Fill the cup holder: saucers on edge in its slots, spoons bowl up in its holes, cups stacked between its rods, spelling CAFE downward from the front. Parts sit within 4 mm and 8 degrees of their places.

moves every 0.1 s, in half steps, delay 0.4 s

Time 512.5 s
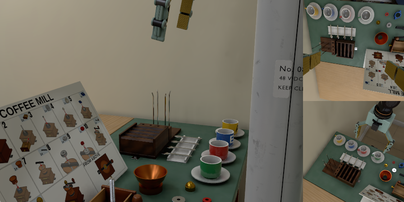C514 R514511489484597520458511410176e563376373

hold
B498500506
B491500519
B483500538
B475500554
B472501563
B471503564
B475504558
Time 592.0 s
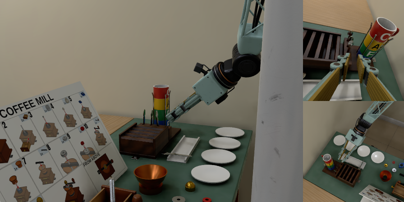C514 R523583543447568550550478584023e570429433

R510490485496512458500
R506496481494510460500
R504496481494508462500
R500500478493506467500
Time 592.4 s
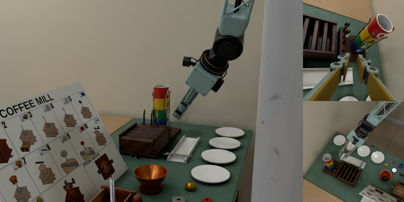C514 R527580541472578555548462579023e560419424

R498502478489506471500
R493506475487508469500
R491508467482508466500
R484512459478506464500
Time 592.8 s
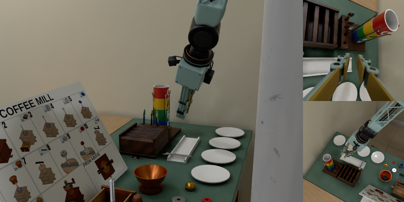C514 R529579537494584553542454578023e549416419

R481516454474506464500
R479520450472506465500
R477522448468506467500
R477522448467508471500
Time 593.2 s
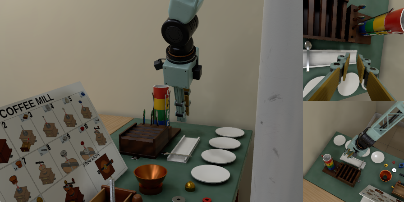C514 R527581531514589543535455582023e539418418

R475522448463508476500
R477522448462508480500
R477524450460508484500
R479528456461510488500
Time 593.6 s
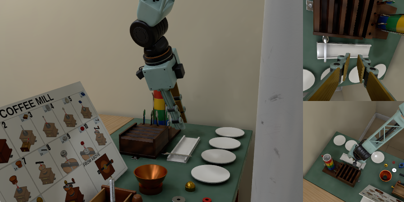C514 R523585520534591524530466589023e526426421

R484536465463510492500
R490536477471508493500
R495530488479504496500
R498520496
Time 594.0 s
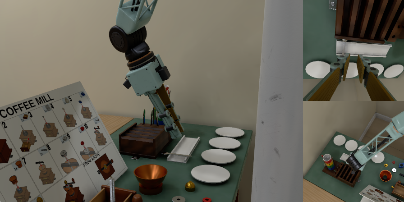C514 R519589510545589498532486594023e518439428

R502510500496502500500
R500502500
hold
hold
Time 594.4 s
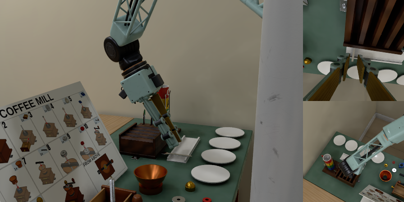C514 R517595507547587483534500594023e516451435

R500518500
R500536502
R500540502
R500526500
R500512498
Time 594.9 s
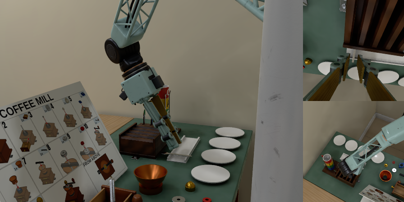C514 R517595507547587483535500594023e516452436

R500504500
hold
R500498500500500500477
hold
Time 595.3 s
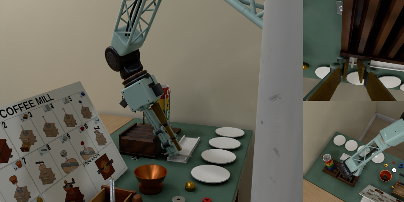C514 R517602507547586482535500594023e515456438

R500500500
hold
hold
hold
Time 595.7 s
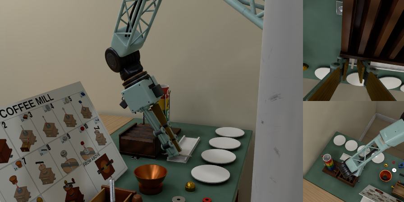C514 R517602507547586482535500594023e515456438

hold
hold
R506470501514496503500
R512442503526492503500
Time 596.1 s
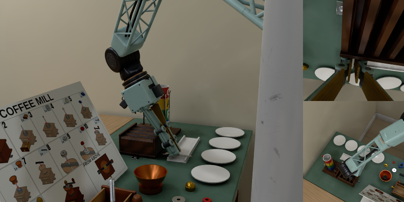C514 R517602507547586482535500594006e515456438

R511430507537490508500
R506450516537488512500
R504464522536488514500
R500470524534488519500
R499472528533490523500
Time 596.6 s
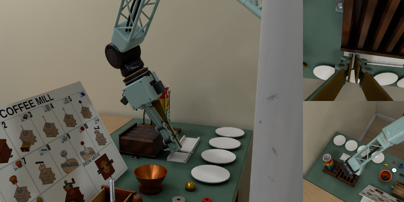C514 R519595508546589494532489594006e517440429

R501474528531490527500
R501474528527492531500
R501476526526492536500
R501478528522492538500
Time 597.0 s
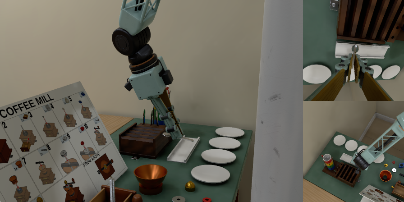C514 R520588512536591521527469591006e523424419

R501480528518492538500
R501480528514494541500
R501482530512496541500
R503486528510494539500
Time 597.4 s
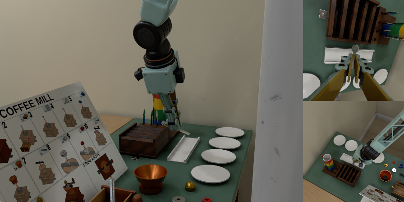C514 R519583518515590540530457585006e534414414

R502492524508494535500
R503488526506494536500
R502494524502494538500
R502490534500494542500
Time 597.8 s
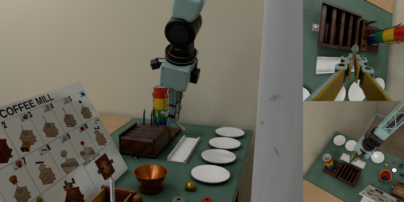C514 R519579524490586549539457582006e546411414

R502492536500490542500
R500494536498488542500
R502494538499488544500
R502496540497486545500
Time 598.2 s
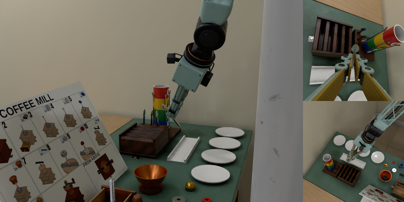C514 R519577529469580551546465582006e557414418

R502498540496484543500
R502504538496484541500
R503514532496484537500
R504522524495486529500
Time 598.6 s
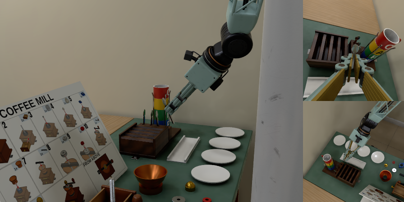C514 R518575535444569547548480586006e570423428

R503524514496490521500
R501518508
R502510504500500504500
hold
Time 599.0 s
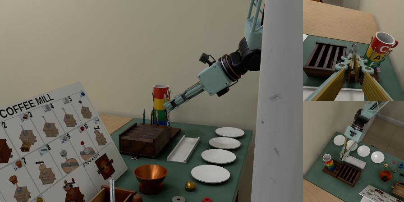C514 R518576541424555536540496592006e580439440

hold
R500502502
hold
hold
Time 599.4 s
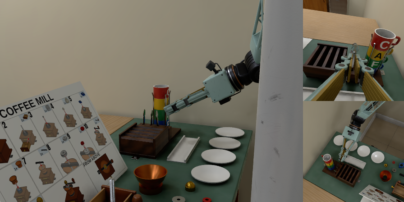C514 R519579543420550532537500593006e582444443

hold
R500500502
hold
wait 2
R500508498
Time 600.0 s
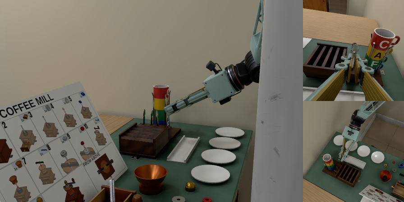C514 R519579543420550532537500593006e582444443

R502514498
R502520500
R500520500
R500526500
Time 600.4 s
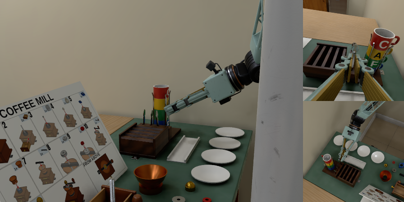C514 R519580543420550532537500593006e582444443

R500532500
R500536500
R500536500
R500522500
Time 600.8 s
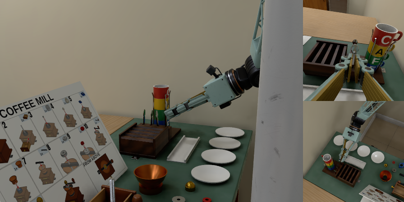C514 R519584543420550532537500593006e582447445

hold
hold
hold
hold
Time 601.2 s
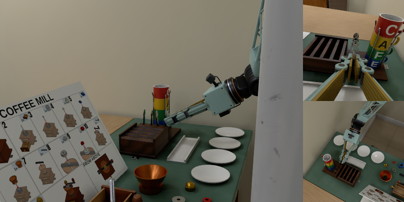C514 R519591543419549532537500593006e583452448

hold
hold
R500500498
hold
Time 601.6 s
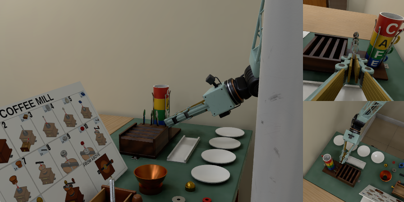C514 R519591543420550532537500593006e582452448

hold
hold
R500500500498500500517
hold
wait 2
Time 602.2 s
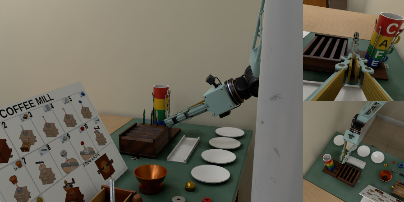C514 R519591543420550532537500593006e582452448

hold
hold
R504498500500502502500
R519488494497514506500
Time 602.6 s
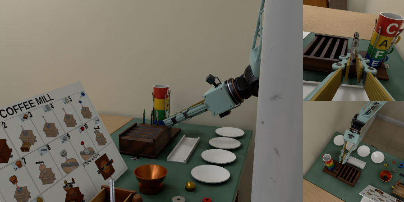C514 R519591543420550532537501593023e582452448

R537474488493526513540
R539468488494534517540
R529474493492536517540
R516478498494536517540
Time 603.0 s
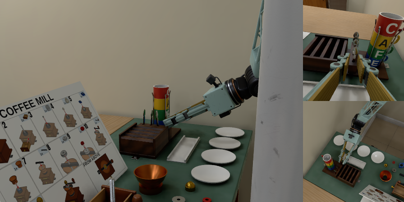C514 R520590542420549534541502591023e583451447

R514474501493538515540
R512478501495538513540
R510478499495538511540
R511482493495538509540
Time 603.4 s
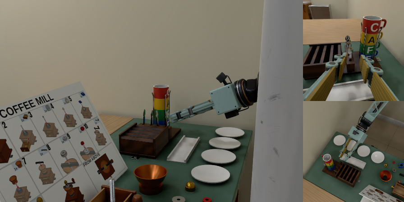C514 R527584541425542552561513578053e585444443

R510484483495540507539
R513488467492540505500
R511496451490540503500
R513504428488540499500
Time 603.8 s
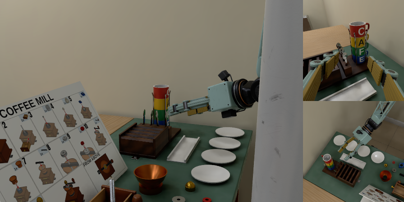C514 R529579540438538569578522558102e580437439

R512514406485538495500
R513518392485536493500
R514524386485534491500
R512526384485532488500
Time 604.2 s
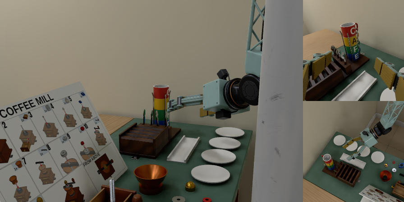C514 R533578530458542581590527533126e569428433

R512526384484530486500
R512526384484530484500
R512526384484528482500
R512526384486526477500
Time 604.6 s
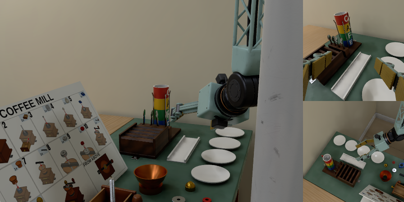C514 R536582507479551583596525509126e555421426

R513526388486524477500
R509534411488522479500
R506538441490518481500
R501538472492514485500
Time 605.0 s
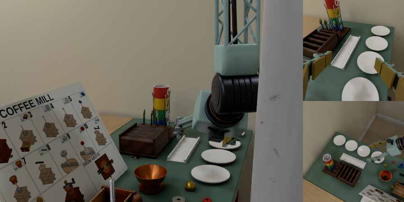C514 R539587483499560580598515490126e538418419

R499526490
R498514498
R498506500498502498500
hold
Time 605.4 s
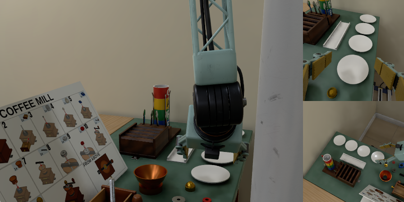C514 R541594469515564575598502478126e523423417

hold
R500524500
R500544500
R500548502
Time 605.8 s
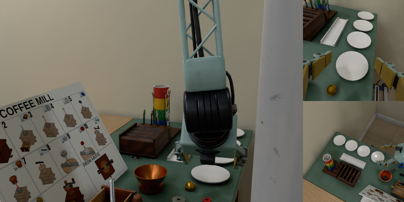C514 R541596469518564575597500476126e520424417

R500532500
R500516500
hold
R500500500
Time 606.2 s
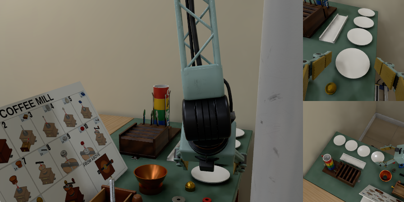C514 R541602469518564574597500476126e518431422

R500498498500500500473
R500500500
hold
hold
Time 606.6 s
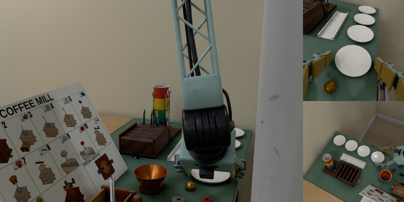C514 R541605469518564574597500476126e517434424

hold
hold
hold
R500500500500500500492
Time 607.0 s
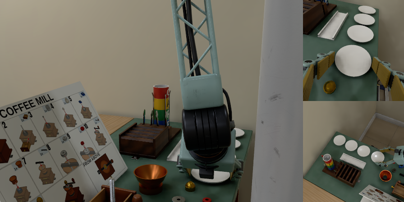C514 R541605469518564574597500476107e517434424

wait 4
R494474505495504509500
R489448511490510517500
R484440516483512526500
R476446525479512530500
R473454531475510533500
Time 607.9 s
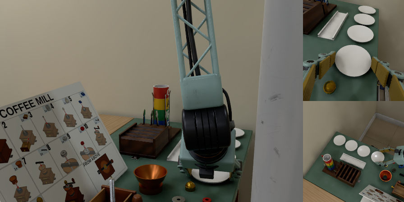C514 R540603470518565574597502475107e518431423

R471456531473510533500
R471458533471508533500
R469458535471506531500
R471456535469504529500
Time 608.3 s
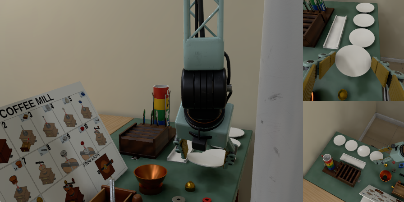C514 R536592474512576564592516464107e531410408

R469458535467502530500
R466458538467500528500
R464458542466500526500
R453452551466498520500
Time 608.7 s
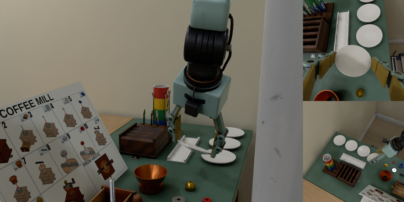C514 R530584480499589546585525454106e544400399

R455464547464494520500
R453472547464492520500
R453476547464490518500
R447484550463490516500
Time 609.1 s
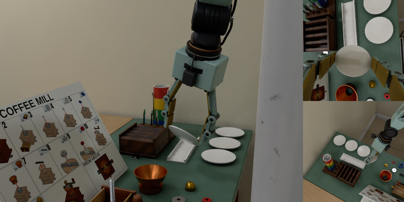C514 R523576488484596523581526447106e551399401

R445488552463488514500
R443494554465486512500
R443498552469484509500
R445502550472484505500
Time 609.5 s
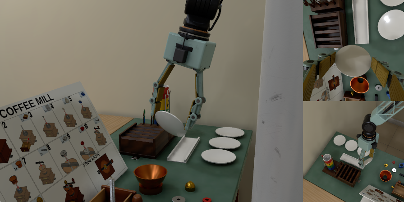C514 R513570497475597496582519446106e552411414

R447504548476486502500
R448504546478486502500
R456512539478486502500
R463522534480488500500
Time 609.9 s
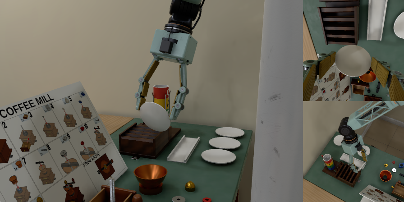C514 R502568508473592471587510452106e546432433

R470530525482490500500
R483528512488494499500
R494522503494498501500
R502512498498500502500
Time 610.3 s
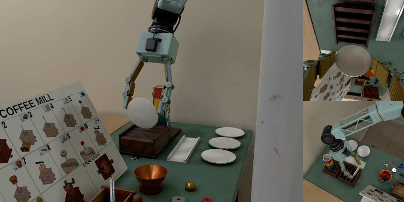C514 R493570517478587455592502460106e538457446

hold
hold
hold
R500514502
